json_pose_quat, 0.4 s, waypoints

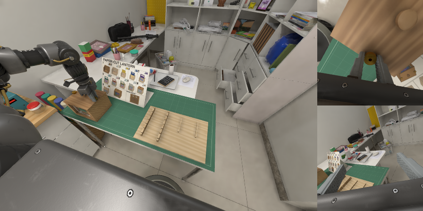R 413 -439 383, 83 56 -7, 54 -83 -15, 110. L 452 564 160, 0 0 -100, 93 38 0, 24. Base. Head 18 49. Camera 124 23 644, 62 20 -76, 31 -95 0
{"right": {"position": [0.413, -0.439, 0.383], "rotation": [0.246, -0.713, -0.160, -0.636], "gripper": 0.110}, "left": {"position": [0.452, 0.564, 0.160], "rotation": [0.002, 0.558, 0.830, 0.000], "gripper": 0.024}, "base": [0.000, 0.000, 0.000], "head": [0.317, 0.861]}

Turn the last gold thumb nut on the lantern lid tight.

{"right": {"position": [0.413, -0.438, 0.383]}, "left": {"position": [0.452, 0.565, 0.160], "rotation": [0.000, 0.869, 0.494, 0.003], "gripper": 0.000}, "head": [0.316, 0.861]}
